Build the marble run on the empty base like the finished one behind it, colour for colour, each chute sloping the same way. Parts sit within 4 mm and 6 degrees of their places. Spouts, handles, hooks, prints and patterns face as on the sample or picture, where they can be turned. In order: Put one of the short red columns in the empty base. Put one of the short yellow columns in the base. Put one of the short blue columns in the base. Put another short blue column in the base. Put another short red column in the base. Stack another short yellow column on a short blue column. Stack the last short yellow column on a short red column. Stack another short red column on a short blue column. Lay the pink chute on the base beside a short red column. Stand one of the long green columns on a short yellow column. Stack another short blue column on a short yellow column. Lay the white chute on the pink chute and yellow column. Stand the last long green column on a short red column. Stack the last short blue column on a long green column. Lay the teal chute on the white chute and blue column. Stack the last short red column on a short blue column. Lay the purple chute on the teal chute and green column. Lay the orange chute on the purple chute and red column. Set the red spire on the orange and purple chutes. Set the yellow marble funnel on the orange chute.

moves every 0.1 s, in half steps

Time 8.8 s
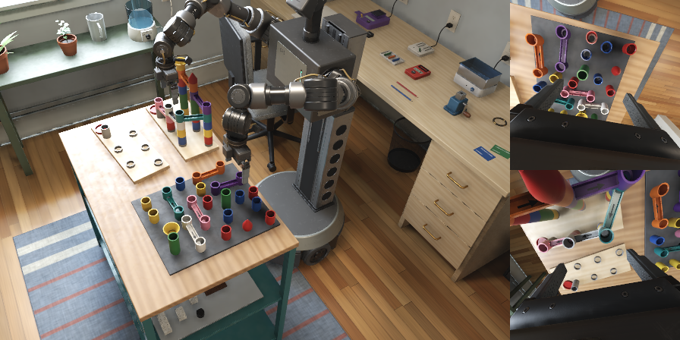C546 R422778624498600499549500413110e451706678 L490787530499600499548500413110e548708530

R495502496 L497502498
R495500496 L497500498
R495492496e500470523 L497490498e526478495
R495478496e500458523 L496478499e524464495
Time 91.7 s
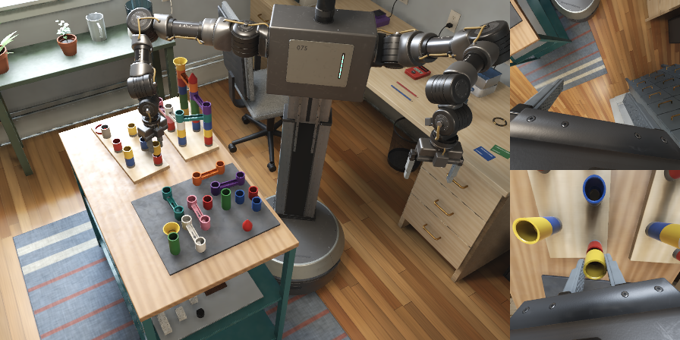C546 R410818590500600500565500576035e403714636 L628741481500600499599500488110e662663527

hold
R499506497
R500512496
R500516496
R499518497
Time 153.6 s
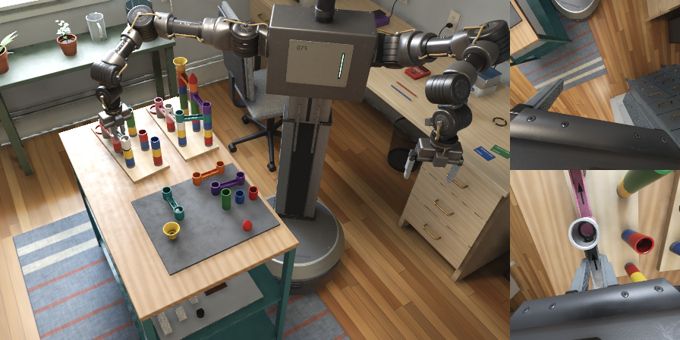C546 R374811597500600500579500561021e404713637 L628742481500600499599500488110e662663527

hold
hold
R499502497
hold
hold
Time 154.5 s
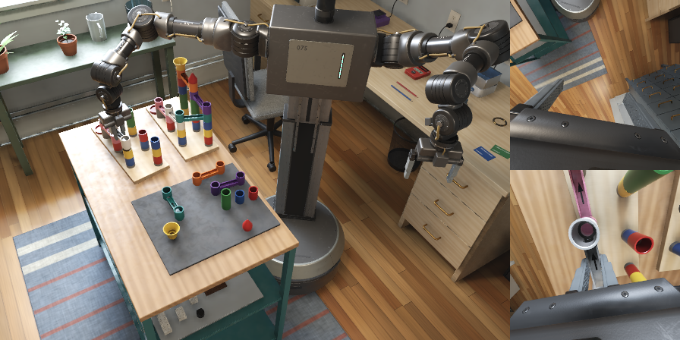C546 R374810597500600500579500561021e404713637 L628741481500600499599500488110e662663527

R499502497
hold
R499506497498500499500
R498510499
R498514499
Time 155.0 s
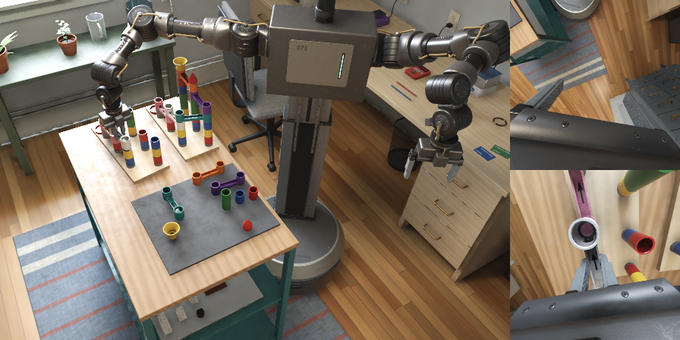C546 R374811597500600499579500561021e404713638 L628741481500600499599500488110e662663527

R498518499
R499516497
R499510497
hold
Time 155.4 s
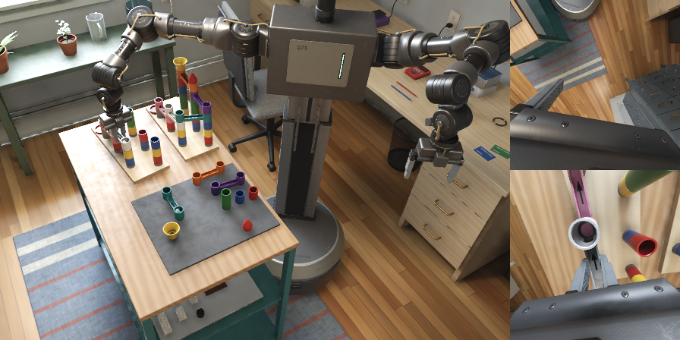C546 R374813598500600500579500561021e403713637 L629742481500600499599500488110e662663527

hold
hold
R499514497
R499522497498502499500
R499528497
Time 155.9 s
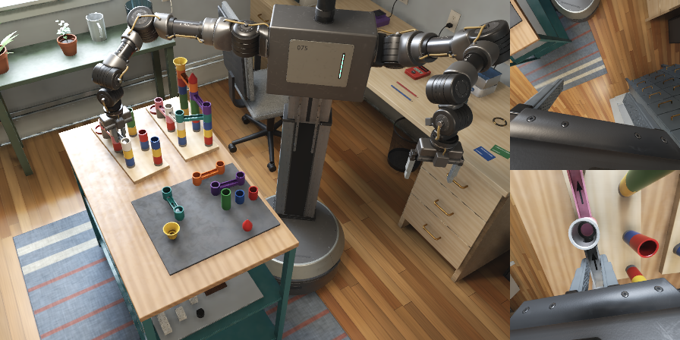C546 R374814598500600500580500561021e403713636 L629742481500600499599500488110e662663527

R499528497
R499530497
hold
R497520496
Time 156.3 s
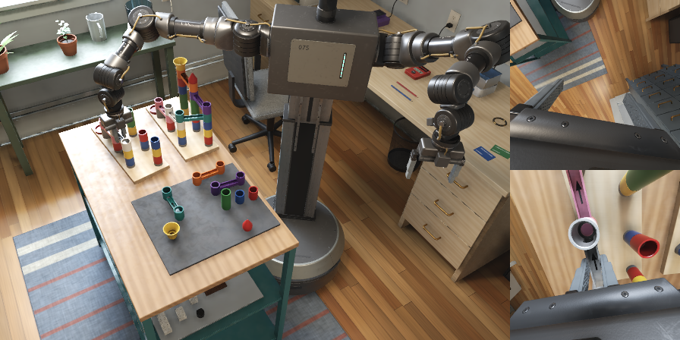C546 R374814598499600499580501560021e403713636 L630742481500600499599500488110e662663527

R497510496
R499508497
hold
hold
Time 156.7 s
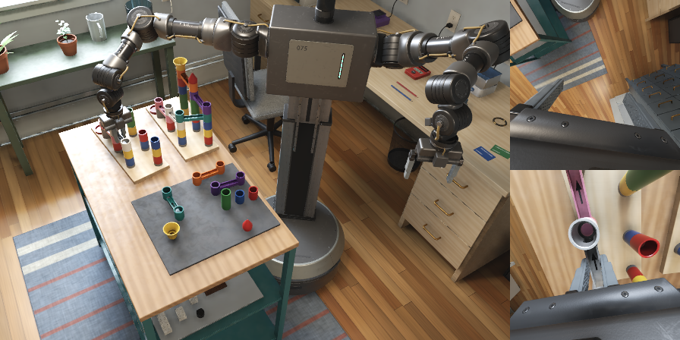C546 R374814598500600500580500560021e403713636 L628742481500600499599500488110e662663527

R499508497
hold
R499508497499500497523
hold
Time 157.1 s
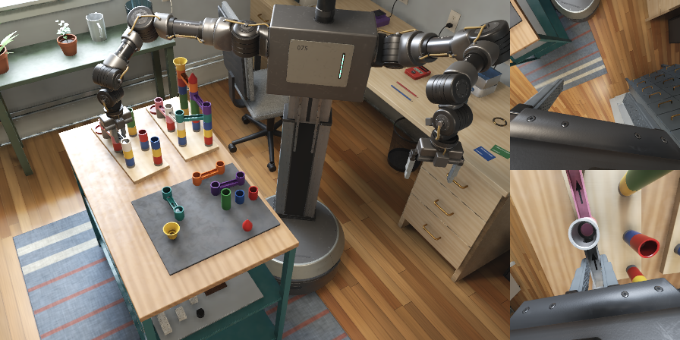C546 R374814598500600500580500560021e403713636 L629741481500600499599500488110e662663528

hold
hold
hold
hold
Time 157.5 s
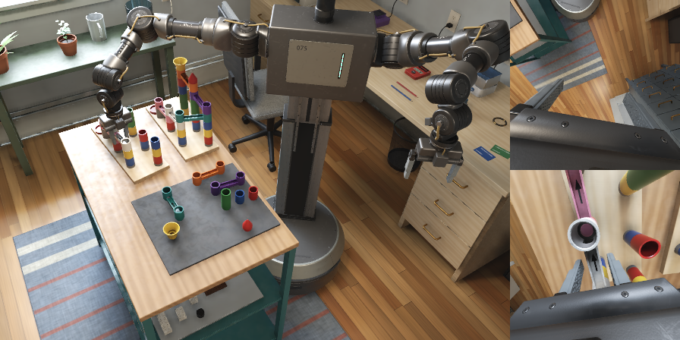C546 R374815598501600499580500560044e403713636 L628741481500600499599500488110e662663527

hold
hold
hold
R497488496502500501506
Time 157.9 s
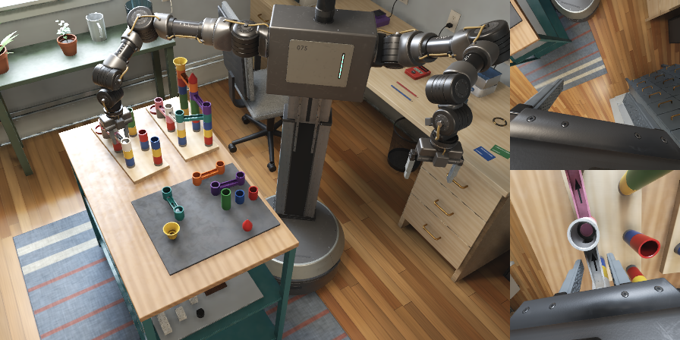C546 R374815598501600499580500560044e403713636 L629741481500600499599500488110e662663527

R497472496
R501452489
R505442478
R510440447
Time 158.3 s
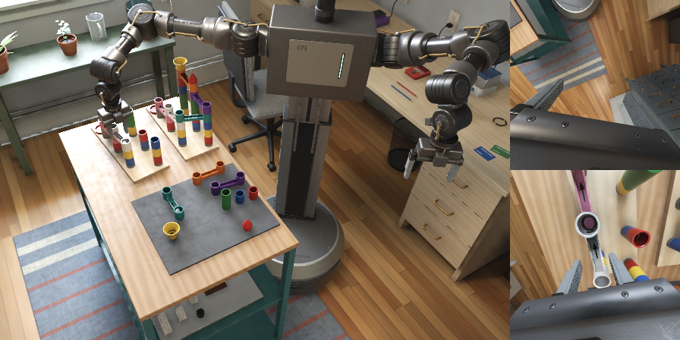C546 R375804595500600499580500560050e404712638 L629741481500600499599500488110e662663527

R518452416
R531466392
R541480386
R552488390
